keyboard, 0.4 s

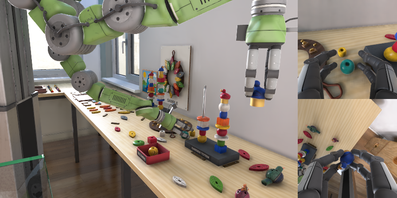R 231 83 457, 0 100 0, -42 0 -91, 17, tips 19 -15 144, 18 18 145, -18 12 144, -18 -17 145. L 187 389 1041, 83 50 24, 28 0 -96, 53, tips 18 34 147, 18 -34 147, -18 -35 146, -18 34 147. Base. Camera 1191, 0 22 98, 100 -1 0

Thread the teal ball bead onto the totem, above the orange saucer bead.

R> x15 L> f4 x26 thumb 0 -9 0 index 0 10 0 middle 0 14 0 ring 0 -10 0
